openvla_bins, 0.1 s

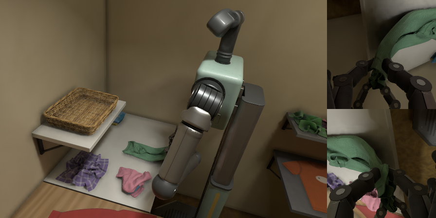R 55 235 1412, -59 74 33, 78 63 -3, 0, tips 0 -9 146, 23 77 145, 0 8 148, -23 78 145. L 31 276 1335, -39 33 86, -79 -60 -13, 0, tips 0 8 146, 23 -89 140, 0 -10 148, -23 -85 142. Base. Camera 1833, 13 -84 -53

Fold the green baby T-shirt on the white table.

124 125 127 129 129 128 0 128 128 128 128 128 128 128 128 128 128 128 128 125 125 127 127 128 127 0 128 128 128 128 128 128 128 128 128 128 128 128 128 128 128
